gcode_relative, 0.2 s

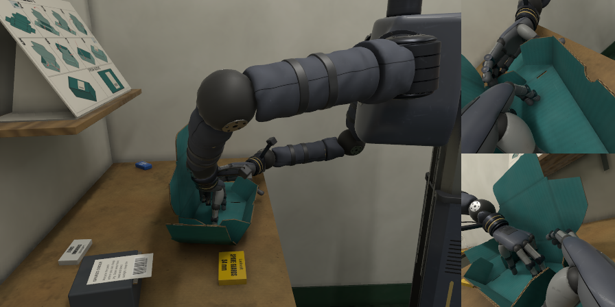R 457 -7 54, -19 90 -38, 87 34 36, 96, tips 15 -36 106, 22 130 107, 4 130 108, -10 129 105, -31 125 83. L 482 91 15, 2 -2 -100, -17 99 -2, 92, tips 14 9 123, 24 -98 125, 7 -98 124, -10 -41 65, -22 -40 58. Base. Camera 174 928 487, 29 -91 -31, -96 -29 -4

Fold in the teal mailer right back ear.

T1 G91 G1 X-1.9 Y1.1 Z-0.8 A0.1 B-0.5 C-0.6 S96.0
T1 M100 (ring) -1.4 -0.4 0.6
T2 G91 G1 X0.0 Y0.0 Z0.0 A0.0 B0.0 C0.0 S76.4
